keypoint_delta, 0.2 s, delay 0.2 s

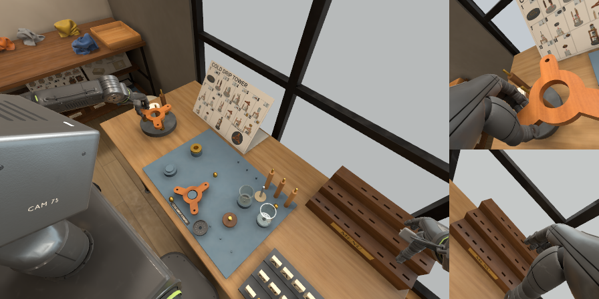R 426 484 129, 0 100 0, 66 0 75, 81, tips 13 -10 103, 18 89 104, 3 90 105, -11 90 102, -24 88 86. L -324 603 674, 2 100 -1, -27 -1 -96, 25, tips 13 -21 105, 17 -59 106, 3 -58 105, -10 -56 102, -23 -54 92. Base. Camera 820, 2 78 62, 100 -3 0

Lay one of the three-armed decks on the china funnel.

R500500500 L457474603509501515495501488t500476492i500514496m500505499r501504499l500500500 B500500500
